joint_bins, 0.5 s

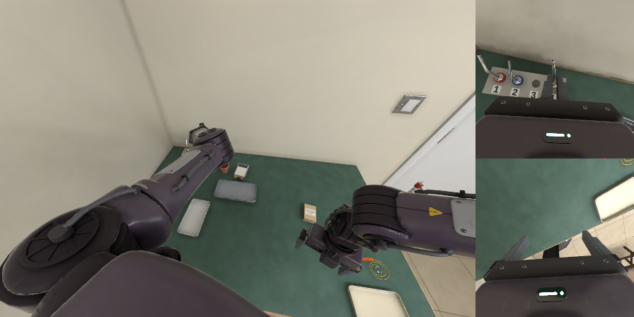R joints 123 18 -129 123 -51 13 -172, 368 -72 190, 0 0 -100, 0 -100 0, 110. L joints 82 7 118 53 25 -15 61, 662 610 109, 59 38 -71, 54 -84 0, 7. Torso joints 794. Base. Head 33 43. Camera 126 47 711, 61 40 -68, 55 -84 0

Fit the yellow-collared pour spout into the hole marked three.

128 128 128 128 128 128 128 255 132 126 126 132 131 128 127 0 128 128 128 128 128 128
